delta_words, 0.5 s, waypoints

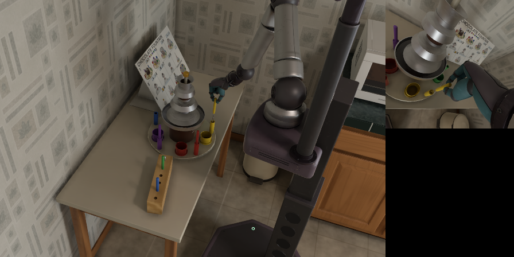R 183 1183 1512, -2 100 1, -79 -2 61, 2, tips 15 33 124, 16 56 126, 6 45 63, -10 43 56, -22 42 51. Base. Camera 1398, 4 67 74, 100 -7 0

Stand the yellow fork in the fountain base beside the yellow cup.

R down 15 away 1 tipright 1 close 2t501509497i501490497m500499501r500499500l500500500 B500499500
